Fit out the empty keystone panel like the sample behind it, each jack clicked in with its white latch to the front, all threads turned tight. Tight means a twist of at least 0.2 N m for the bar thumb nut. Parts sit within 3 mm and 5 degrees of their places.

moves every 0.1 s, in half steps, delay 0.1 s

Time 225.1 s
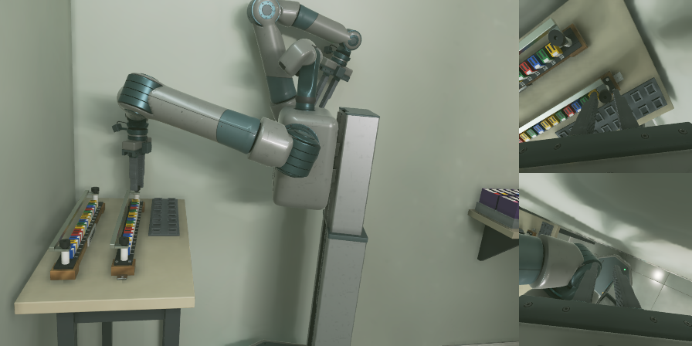C515 R558534663468594508587526543030e500455639 L401614609500600500509500600032e426525531

L502500501500342500500
L501498498499342502500e516460522
L503498499499342502500
L503496499499368502500
L503498499502414501500
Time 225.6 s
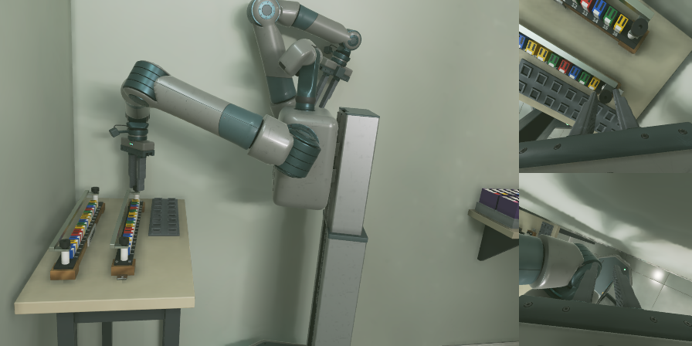C515 R558534663468594508587526543030e500455639 L401615609500600499415500553032e429517534

L501498498502486501482
L501500498500562500500
L504500497500618500500
L504500497500648500500
L501500498501656498500
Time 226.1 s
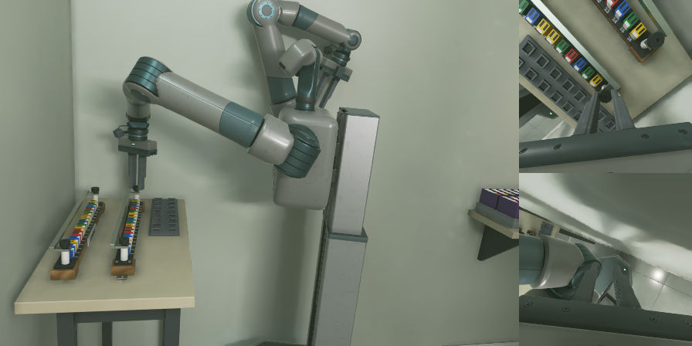C515 R558534664468594508587526543030e500455639 L401614609500600500412500548024e429516535

L501500498498656499500
L501500498499654497500e488538489
L501500498500654500500
L501500498500654500500
L500500500500654500500
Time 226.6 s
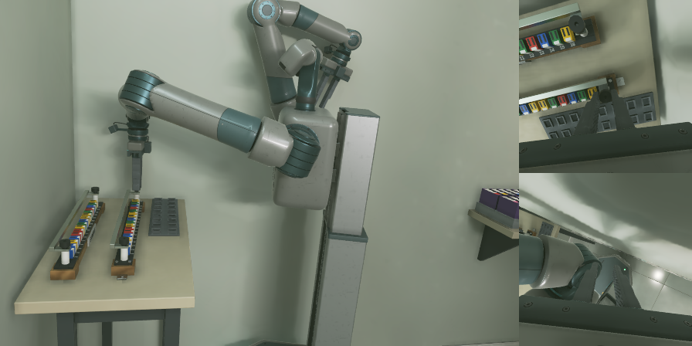C515 R558534663468594508587526543030e500455639 L401614609500600500500500600024e426524531

L500500500500654500500
L502500501500652500500
L502500501500652500500e493528496
L502500501500654500500
L502500501500654500500
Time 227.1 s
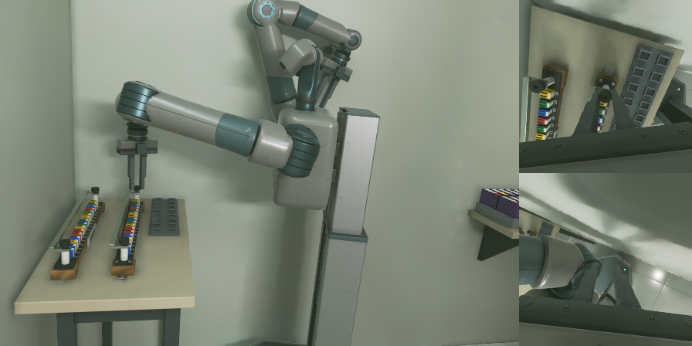C515 R558534663468594508587526543030e500455639 L401615608500600500588500548024e425531529

L502500501500654500500
L504500502500654500500
L504500502500654500500e496522500
L504500502500654500500
L504500502500654500500
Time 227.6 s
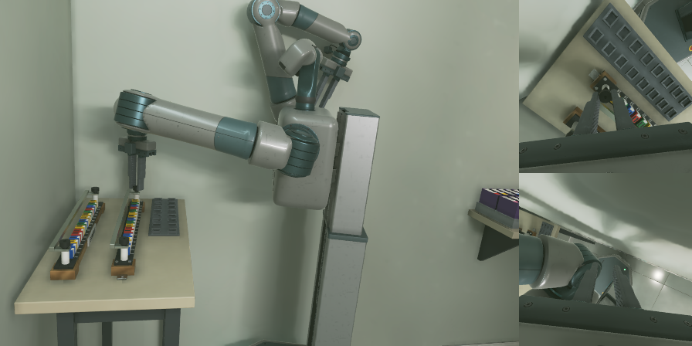C515 R558534663468594508587526543030e500455639 L401615608500600500584500446024e424536527

L504500500500652500500
L504500500499652497500
L504500500499654497500
L504500500498654499500e498514504
L504500500500654500500
